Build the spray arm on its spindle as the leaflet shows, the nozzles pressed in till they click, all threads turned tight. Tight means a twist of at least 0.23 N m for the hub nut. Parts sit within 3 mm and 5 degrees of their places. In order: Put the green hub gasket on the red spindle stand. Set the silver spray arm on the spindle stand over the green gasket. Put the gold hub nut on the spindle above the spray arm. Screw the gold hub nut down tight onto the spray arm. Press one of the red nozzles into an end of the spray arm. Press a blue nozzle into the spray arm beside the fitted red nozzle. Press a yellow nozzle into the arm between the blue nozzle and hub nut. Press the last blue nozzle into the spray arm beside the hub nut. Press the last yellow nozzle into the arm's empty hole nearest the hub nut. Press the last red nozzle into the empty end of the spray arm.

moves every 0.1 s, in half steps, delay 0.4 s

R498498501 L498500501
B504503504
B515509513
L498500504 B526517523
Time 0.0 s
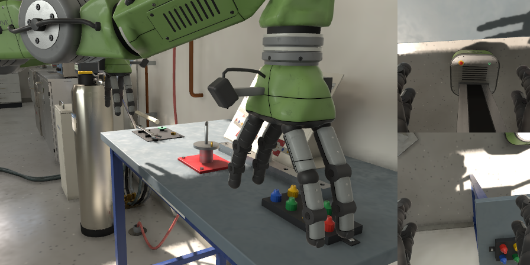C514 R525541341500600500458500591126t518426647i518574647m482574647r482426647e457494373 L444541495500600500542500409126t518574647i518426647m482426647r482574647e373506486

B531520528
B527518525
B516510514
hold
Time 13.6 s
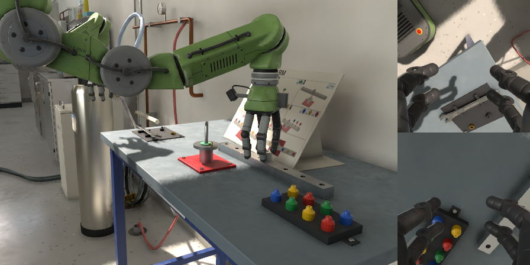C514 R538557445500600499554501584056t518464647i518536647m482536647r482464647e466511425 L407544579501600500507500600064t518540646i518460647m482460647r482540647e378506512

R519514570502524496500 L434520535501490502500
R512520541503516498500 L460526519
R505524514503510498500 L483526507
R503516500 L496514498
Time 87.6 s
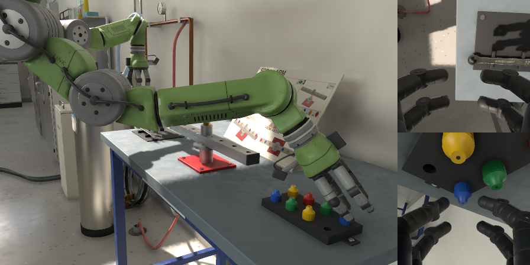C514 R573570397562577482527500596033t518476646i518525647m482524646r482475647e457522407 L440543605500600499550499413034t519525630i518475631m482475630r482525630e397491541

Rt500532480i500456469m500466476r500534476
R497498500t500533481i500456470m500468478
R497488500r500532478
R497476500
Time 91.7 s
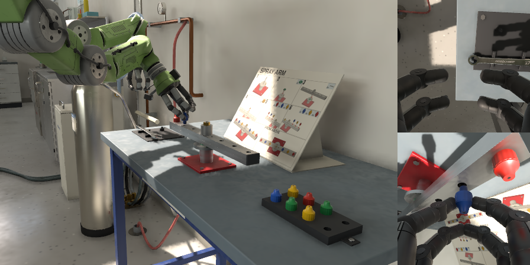C514 R493550524562577482528500596015t518485645i518516645m482505641r482495641e430511462 L440543605500600499550499413034t519525630i518475631m482475630r482525630e397490541

Ri501455470
Ri501455470
Ri501455470
R499500496i501455470
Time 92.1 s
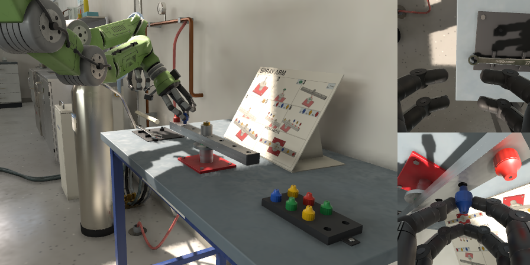C514 R493550523562577482528500596015t518485645i518516645m482505641r482495641e430511462 L440543605500600499550499413034t519525630i518475631m482475630r482525630e397490541

R498502494i501455470
R498506494i501455470
R498510497i501455470
R498512497i501455470
R498514497i501455470
R499516496i501455470
R502516496i501455470
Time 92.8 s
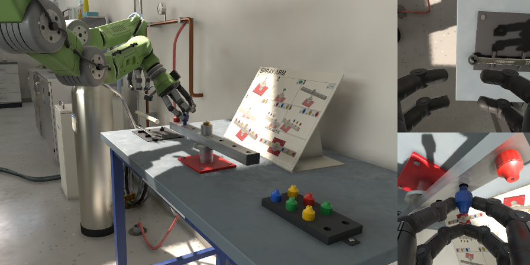C514 R493551523562577482528500596015t518485645i518516645m482505641r482495641e430511461 L440543605500600499550499413034t519525630i518475631m482475630r482525630e397490541

R502518496i501455470
R501518494i501456470
R501520494i501456470
Ri501456470
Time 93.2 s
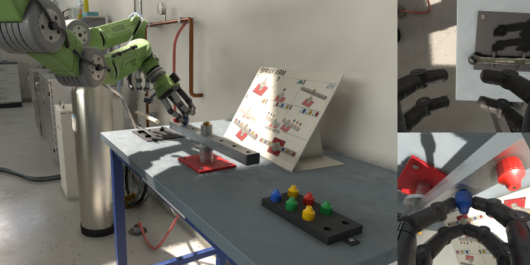C514 R493553523562576482528500596015t518485645i518516645m482505641r482495641e430512461 L440543605500600499550499413034t519525630i518475631m482475630r482525630e397490541

R501510494
R498502494
R498498494
R499496496
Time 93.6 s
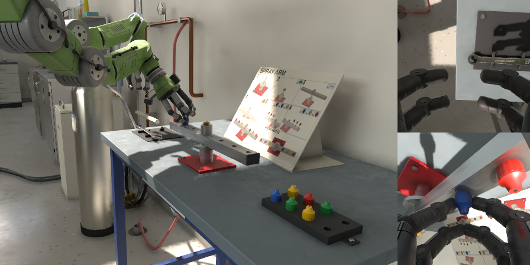C514 R493554523562577482528500596015t518485645i518516645m482505641r482495641e430512461 L439543605500600499550499413034t519525630i518475631m482475630r482525630e397490542

hold
hold
hold
hold
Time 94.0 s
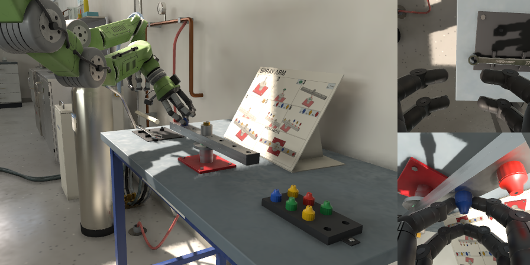C514 R493554523562577482528500596015t518485645i518516645m482505641r482495641e430512461 L440543605500600499550499413034t519525630i518475631m482475630r482525630e397490542

R499496496
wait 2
Rt500517492i501474488m500482490r500518490
R499498496t499500500i500499500m500499500r500501500
Rt500499500i500501500m500501500r500499500
R499496496t500499500i500501500m500501500r500499500
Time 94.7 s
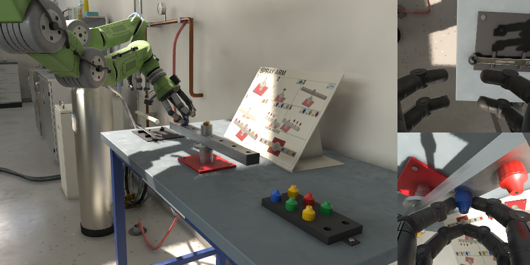C514 R493554523562577482528500596015t518485645i518516646m482505642r482495642e430512461 L440543605500600499550499413034t519525630i518475631m482475630r482525630e397490541

R499496496t500498499i500501499m500501499r500499499
R499490496t500497500i500501500m500502500r500498500
R501466492t500492501i500506500m500512502r500488502
R505446484t500494501i500507500m500514503r500486503
R524452451t500495501i500505501m500514504r500486504
R545466416i500502500
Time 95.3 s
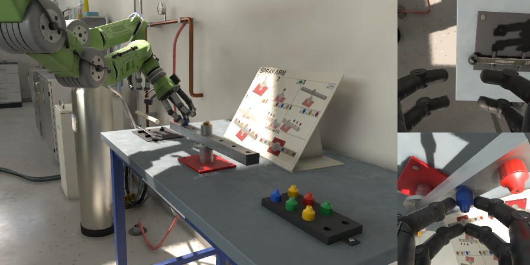C514 R493554523562577482528500596021t518483645i518520646m482507642r482493642e430512461 L440543605500600499550499413034t519525630i518475631m482475630r482525630e397490541

R557480395m500505501r500495501
R560488388m500503501
R561496387r500498500
R560500388e508520435
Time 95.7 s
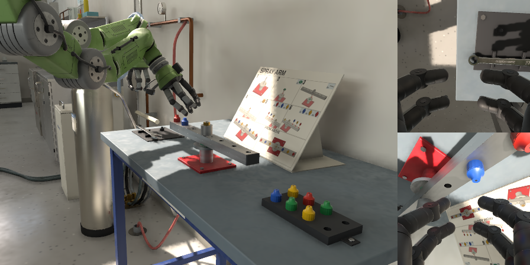C514 R496544516562577483527500596034t518476646i518526647m482521645r482479646e430513458 L440543605500600499550499413034t519525630i518475631m482475630r482525630e397490541

R558508389e504520438
R558512389e502522442
R557516387e500522446
R557516387e500518448
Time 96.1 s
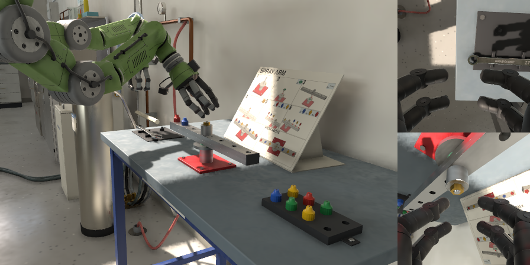C514 R510542492561577483527500596035t518475646i518526646m482525647r482475646e433520443 L440543605500600499550499413034t519525630i518475631m482475630r482525630e397490541

R555518389e499516454
R555518389e500512458
R555518389
R554520390
